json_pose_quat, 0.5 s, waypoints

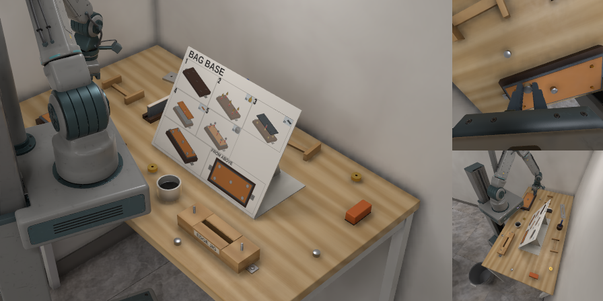R 161 421 96, -14 -1 -99, 4 -100 1, 17. Base. Camera -165 -1284 1202, 33 72 -62, 91 -41 0
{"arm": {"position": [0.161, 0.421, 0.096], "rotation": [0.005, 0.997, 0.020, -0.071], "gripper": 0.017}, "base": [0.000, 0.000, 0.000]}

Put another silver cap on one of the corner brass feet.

{"arm": {"position": [0.128, 0.456, 0.070], "rotation": [0.001, 0.997, 0.026, -0.070], "gripper": 0.000}, "base": [0.000, 0.000, -0.001]}
